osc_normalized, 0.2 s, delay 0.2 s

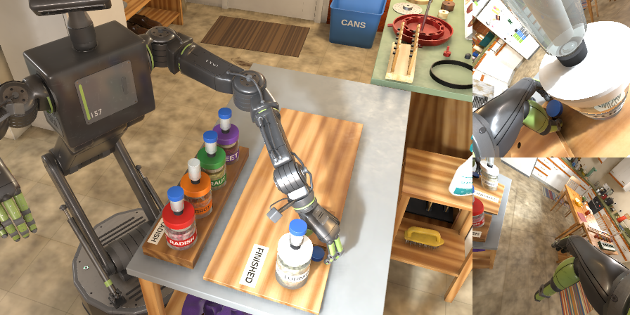R 359 -352 281, 0 0 -100, 100 0 0, 96, tips 15 -12 123, 21 106 124, 4 106 125, -13 107 122, -28 104 102. L 720 192 27, 0 0 -100, -97 -25 0, 49, tips 15 -14 124, 24 -79 125, 7 -79 125, -10 -40 66, -21 -39 60. Base. Camera 1112 -414 991, -56 48 -68, 65 76 0

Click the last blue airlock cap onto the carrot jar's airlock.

[0.000, 0.000, 0.000, 0.000, 0.000, 0.000, -1.00, 0.000, 0.000, 0.000, 0.000, 0.000, 0.000, 0.000, 0.000, 0.000, 0.000, 0.000, 0.000, 0.000, 0.000, 0.000, 0.000, 0.000, 0.000, 0.000, 0.000, 0.000, 0.19, 0.000, -0.020, -0.006, -0.006, -0.011, 0.000, 0.000, -0.006, -0.006, 0.000, 0.000, -0.007, -0.003, -0.004, -0.007, 0.000, 0.000, 0.000]
